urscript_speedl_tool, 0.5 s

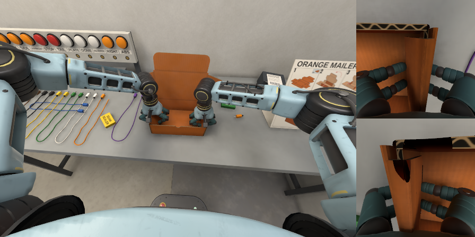R 125 504 345, 12 99 0, -99 12 4, 3, tips 19 -6 106, 19 14 104, -19 14 105, -19 -5 106. L -110 487 354, 1 100 0, -100 1 3, 25, tips 19 19 107, 19 -22 109, -19 -23 109, -19 17 104. Base. Head 4 53. Camera 501, 0 80 60, 100 0 0

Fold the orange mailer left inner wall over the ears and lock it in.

speedl(in_tool([0.000, -0.001, 0.000, 0.00, 0.00, 0.00]), a=5) # right
rq_move(255) # right
set_thumb([0.000, 0.000, 0.000]) # right
set_index([0.000, 0.000, 0.000]) # right
set_middle([0.000, 0.000, 0.000]) # right
set_ring([0.000, 0.000, 0.000]) # right
speedl(in_tool([-0.001, -0.001, 0.000, 0.00, 0.00, 0.00]), a=5) # left
rq_move(172) # left
set_thumb([0.000, -0.003, 0.002]) # left
set_index([0.000, -0.003, 0.001]) # left
set_middle([0.000, -0.005, 0.002]) # left
set_ring([0.000, 0.005, 0.006]) # left
set_base([0.000, 0.000, 0.000])
set_head([0.00, 0.00])
